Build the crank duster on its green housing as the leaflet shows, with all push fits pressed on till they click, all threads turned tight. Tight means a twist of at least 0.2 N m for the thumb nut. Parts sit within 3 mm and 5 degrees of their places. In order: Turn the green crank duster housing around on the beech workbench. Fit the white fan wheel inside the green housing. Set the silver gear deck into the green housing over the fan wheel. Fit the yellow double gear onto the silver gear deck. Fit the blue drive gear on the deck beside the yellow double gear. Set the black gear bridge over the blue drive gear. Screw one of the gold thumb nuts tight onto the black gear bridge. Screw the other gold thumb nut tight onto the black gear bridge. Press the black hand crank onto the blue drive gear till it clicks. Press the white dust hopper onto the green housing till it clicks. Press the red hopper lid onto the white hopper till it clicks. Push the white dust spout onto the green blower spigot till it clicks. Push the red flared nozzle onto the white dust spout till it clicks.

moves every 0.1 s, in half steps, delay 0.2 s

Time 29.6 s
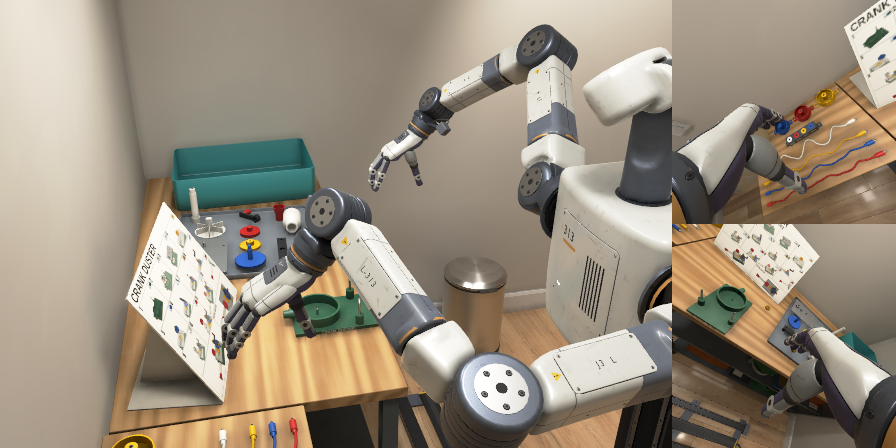C527 R535673639500600500402500481096t515488623i521606624m504606625r487607622l472604602e609583599 L471651450500600500598500519096t515512623i521394624m504394625r487393622l472396602e539633389

hold
B500498500
B500493500
B500486500
B500479500
B500472500
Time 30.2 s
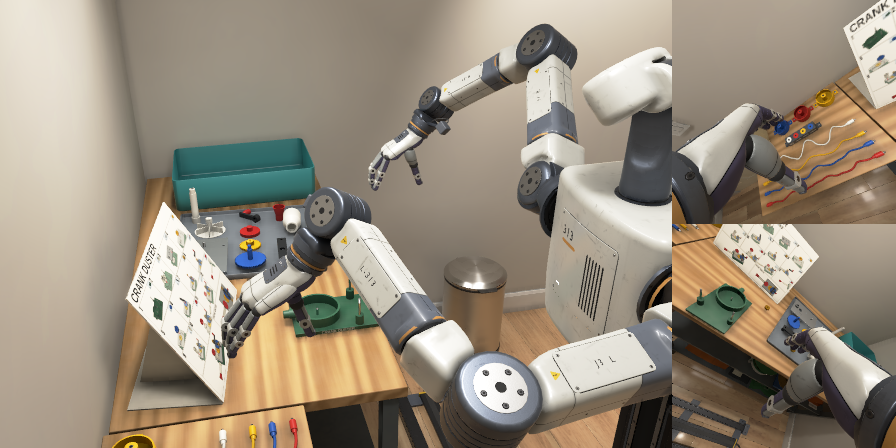C527 R535673641500600500402500481096t515488623i521606624m504606625r487607622l472604602e609583602 L471651452500600500598500519096t515512623i521394624m504394625r487393622l472396602e538633392

B500465500
B500459500
B500454500
B499449500
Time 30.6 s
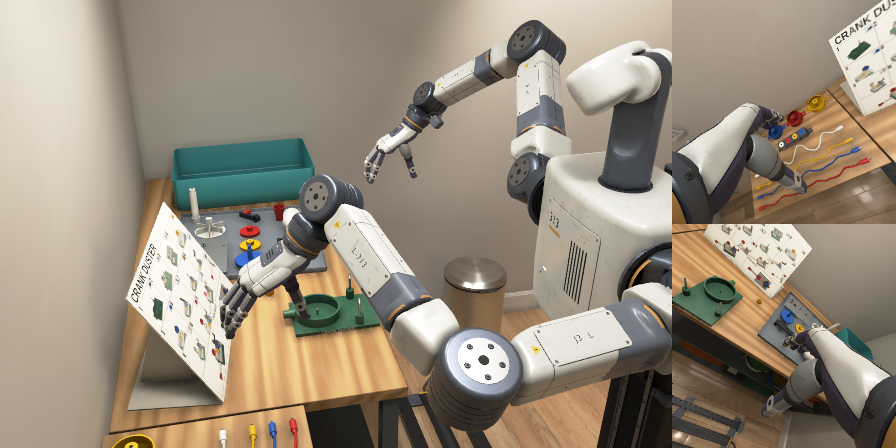C527 R532673655500600500402500481096t515488623i521606624m504606625r487607622l472604602e606583616 L468651466500600500598500519096t515512623i521394624m504394625r487393622l472396602e536633406

B499444500
B500440500
B500436500
B500432500
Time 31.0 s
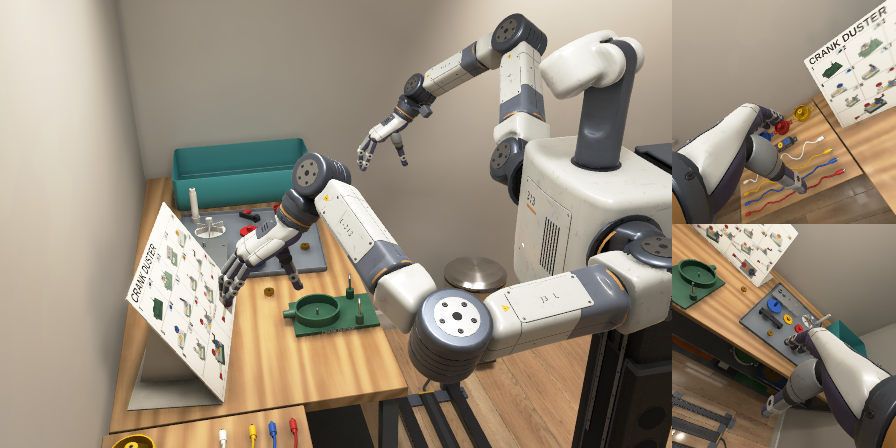C527 R528673679500600500402500481096t515488623i521606624m504606625r487607622l472604602e601583639 L464651490500600500598500519096t515512623i521394624m504394625r487393622l472396602e531633430

B500431500
B499429500
B499428500
B500428500
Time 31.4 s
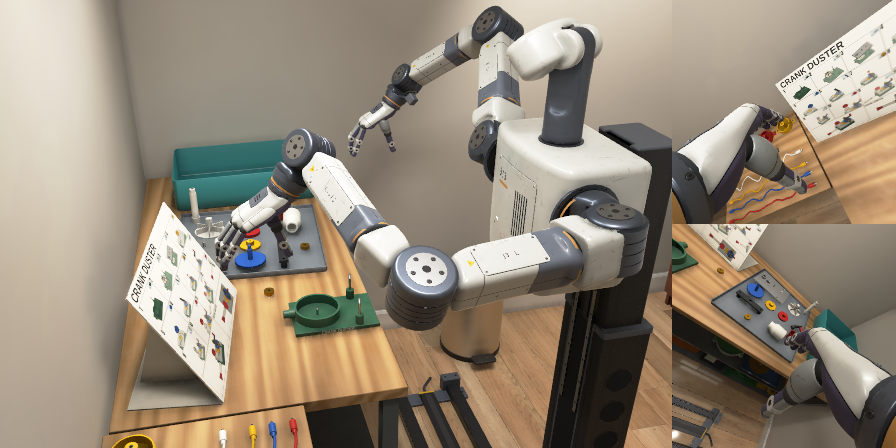C527 R522673709500600500402500481096t515488623i521606624m504606625r487607622l472604602e596583669 L458651520500600500598500519096t515512623i521394624m504394625r487393622l472396602e526633459

B500428500
B500428501
B500429501
B499433500
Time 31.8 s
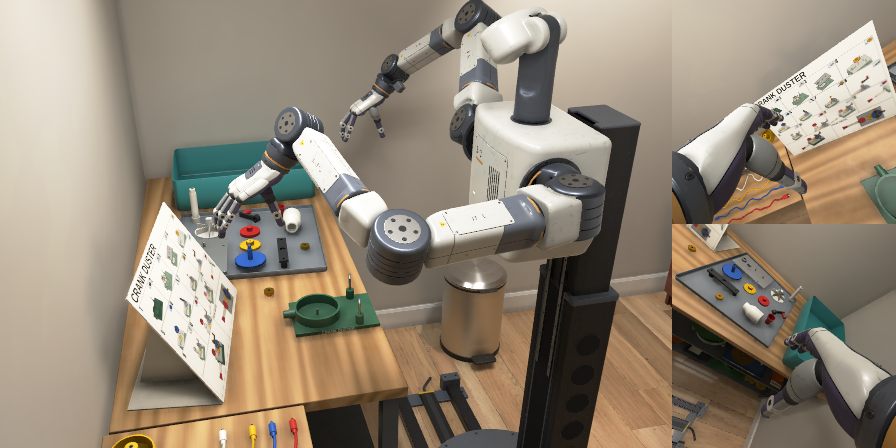C527 R516673739500600500402500481096t515488623i521606624m504606625r487607622l472604602e590583700 L452651551500600500598500519096t515512623i521394624m504394625r487393622l472396602e520633490

B499435499
B500439500
B500443500
B500448500
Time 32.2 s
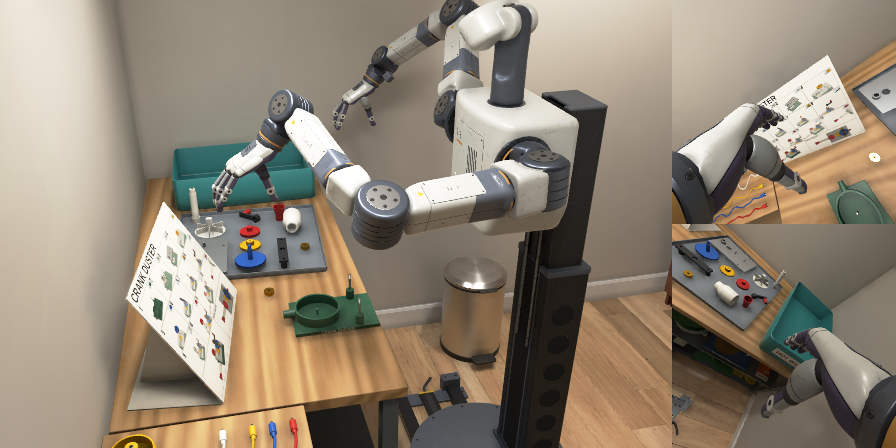C527 R511673768500600500402500481096t515488623i521606624m504606625r487607622l472604602e584583728 L447651579500600500598500519096t515512623i521394624m504394625r487393622l472396602e514633518

B500453500
B500459500
B500465500
B499471500
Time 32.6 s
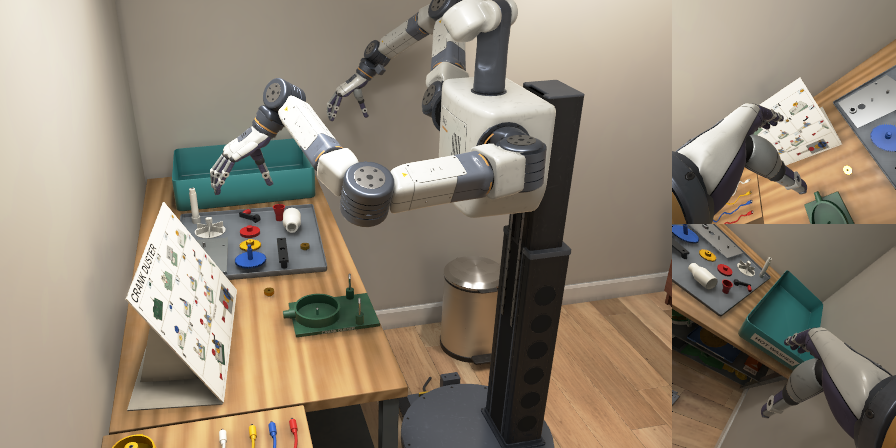C527 R507673788500600500402500481096t515488623i521606624m504606625r487607622l472604602e580583748 L443651599500600500598500519096t515512623i521394624m504394625r487393622l472396602e510633538

B500477500
B501485500
B500492500
hold
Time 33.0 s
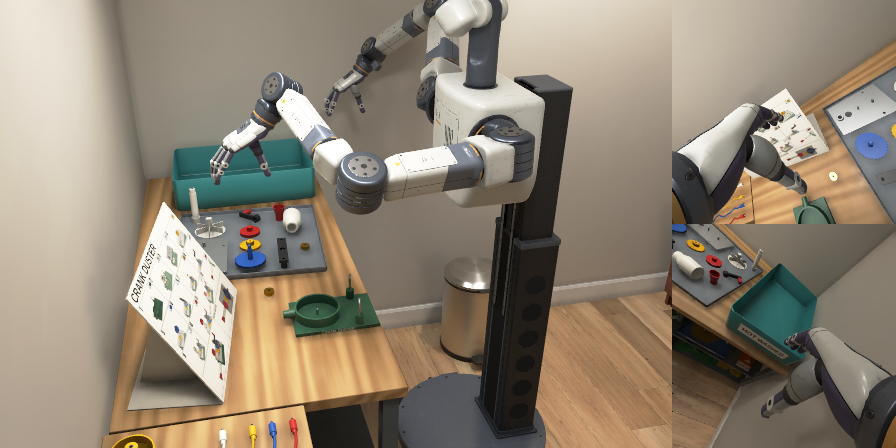C527 R505673798500600500402500481096t515488623i521606624m504606625r487607622l472604602e578583758 L441651610500600500598500519096t515512623i521394624m504394625r487393622l472396602e508633549

hold
hold
hold
hold
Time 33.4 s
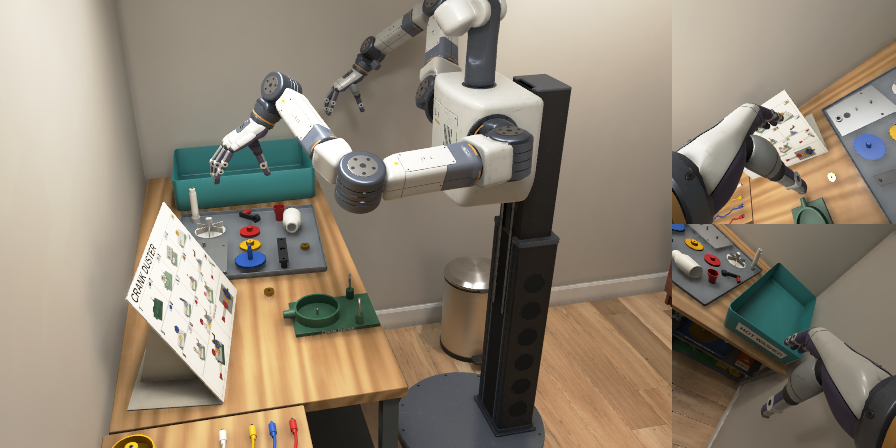C527 R505673798500600500402500481096t515488623i521606624m504606625r487607622l472604602e578583759 L441651609500600500598500519096t515512623i521394624m504394625r487393622l472396602e508633549

hold
hold
hold
hold
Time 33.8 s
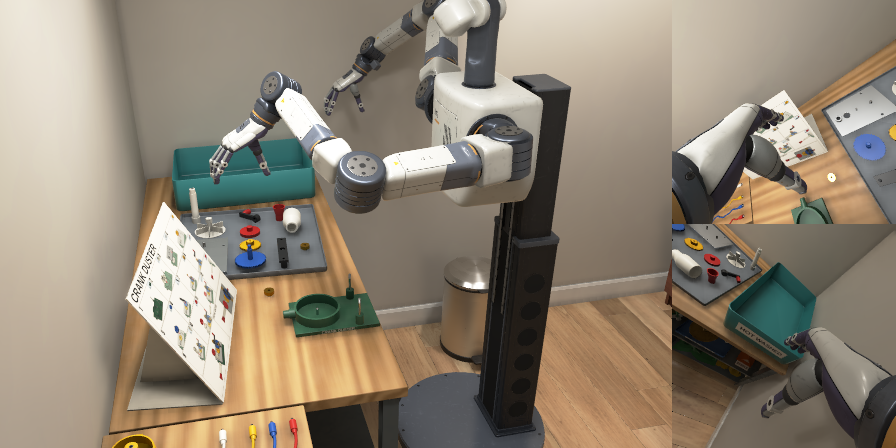C527 R505673799500600500402500481096t515488623i521606624m504606625r487607622l472604602e578583759 L441651610500600500598500519096t515512623i521394624m504394625r487393622l472396602e508633549

Lr500501500
Li501500500m501500500r500518501l500505503
Li502500500r501548490l503533506
Li502500500m502500500r502563461l507560489
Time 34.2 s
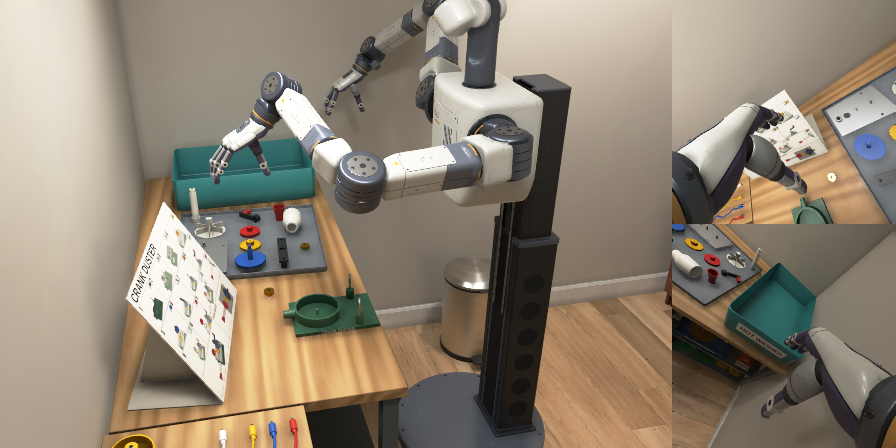C527 R505673799500600500402500481096t515488623i521606624m504606625r487607622l472604602e578583759 L441651610500600500598500519096t515512623i521394624m504394625r488398622l472397603e508633549

Lr502544449l507558460
Lr501518461l502530455
Lr501502480l501505469
Ll501499491
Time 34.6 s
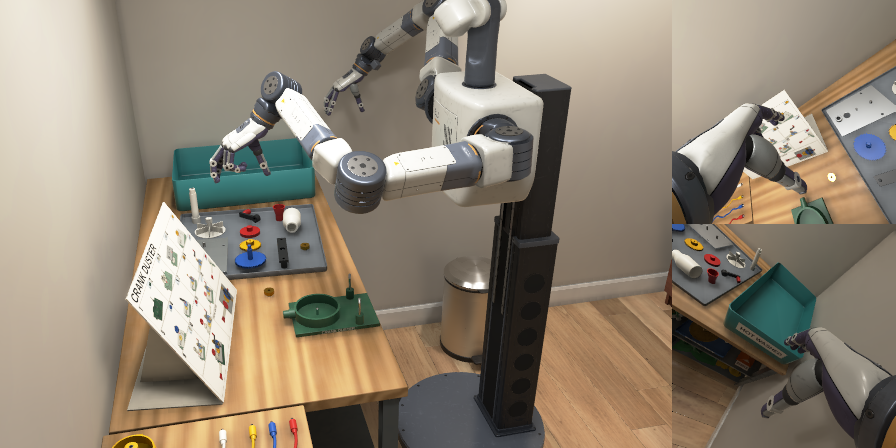C527 R505673798500600500402500481096t515488623i521606624m504606625r487607622l472604602e578583759 L441651610500600500598500519096t515512623i523394624m506394625r490460574l478463572e508633549

Lr500500495l501501497
L501502496r500500498l500500498
L502506486500504497500l500500498
L503512470498508493500
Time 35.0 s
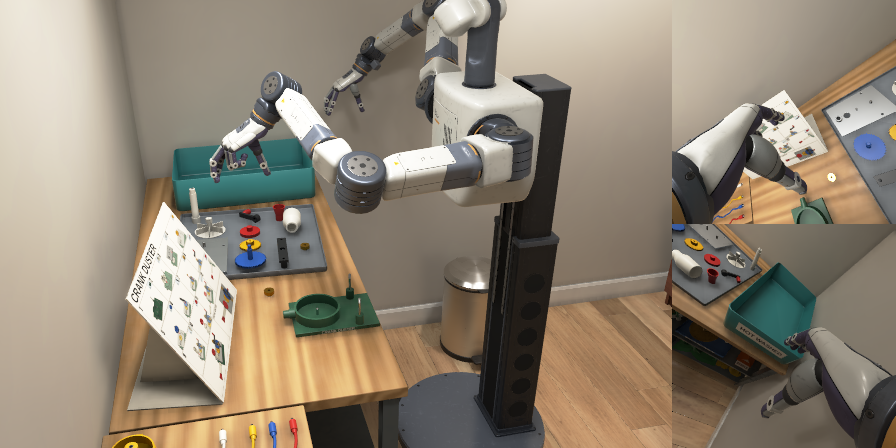C527 R505673799500600500402500481096t515488623i521606624m504606625r487607622l472604602e578583759 L441651609500600500598500519096t515512623i523394624m506394625r490460566l479462561e509633549

L504520455498510490500l500500499
L508528436499514486500e522512452
L513532422501520484500e530514441
L518534407501524484500e540516431
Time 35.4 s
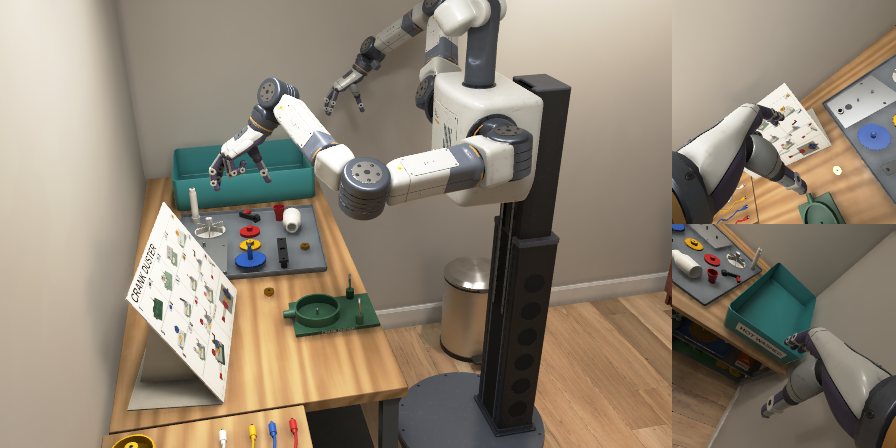C527 R505673799500600500402500481096t515488623i521606624m504606625r487607622l472604602e578583759 L442656600507600499599493512096t515512623i523394624m506394625r490460566l478461560e511635542

L526538399501526484500e548514425
L534540390504528484500e557514422
L541538385507530487500e571520418
L548536381508530488500e581518419
